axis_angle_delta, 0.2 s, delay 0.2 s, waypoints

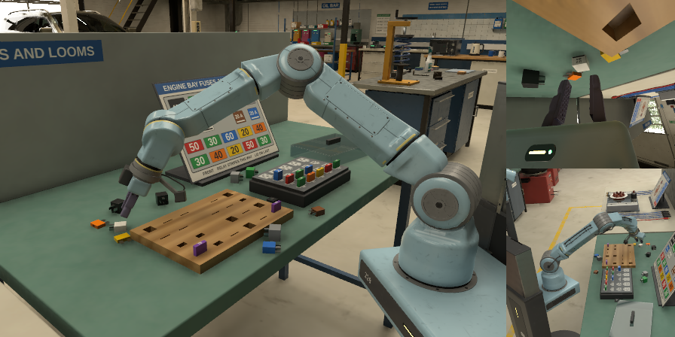R 711 -166 52, 49 3 -87, -7 100 0, 30. Base. Camera 576 676 429, -16 -93 -33, -99 17 0

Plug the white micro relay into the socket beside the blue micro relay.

position: -0.1 -0.1 0.0; rotation: -0.09 0.51 -0.86 0.8; gripper: 2.9
base: 0.0 0.1 0.0
